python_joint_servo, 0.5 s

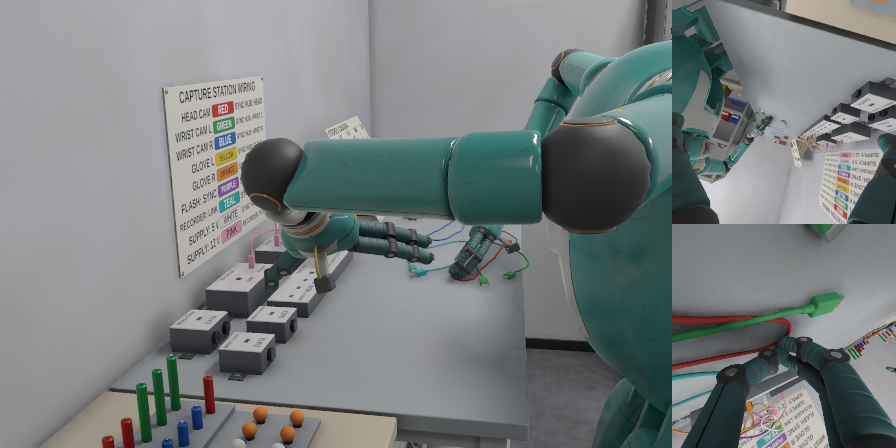R joints 52 99 -99 127 79 10 -76, 320 -292 820, 48 58 -66, -42 81 40, 0, tips 0 -3 145, 12 1 144, -12 3 145. L joints 50 84 -40 91 -43 82 24, 411 301 1001, -13 -73 -67, 97 6 -26, 126, tips 0 101 126, 12 -102 129, -12 -102 128. Torso joints 478. Base. Camera 209 1140 1275, 24 -94 -24, -97 -24 -3
right.servo_j([0.912, 1.735, -1.726, 2.215, 1.372, 0.182, -1.320])
right.gripper.move(0.000)
right.move_thumb(0.000, -0.003, 0.145)
right.move_index(0.012, 0.001, 0.144)
right.move_middle(-0.012, 0.003, 0.145)
left.servo_j([0.867, 1.467, -0.705, 1.591, -0.752, 1.434, 0.415])
left.gripper.move(0.126)
left.move_thumb(0.000, 0.101, 0.126)
left.move_index(0.012, -0.102, 0.129)
left.move_middle(-0.012, -0.102, 0.128)
torso.move(0.478)
base.move(0.000, 0.000, 0.000)

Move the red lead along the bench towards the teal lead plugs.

right.servo_j([0.940, 1.750, -1.769, 2.198, 1.212, 0.202, -1.166])
right.move_thumb(0.000, -0.003, 0.142)
right.move_index(0.012, 0.005, 0.145)
right.move_middle(-0.012, 0.005, 0.144)
left.servo_j([0.867, 1.468, -0.704, 1.593, -0.752, 1.433, 0.416])
left.move_thumb(0.000, 0.103, 0.125)
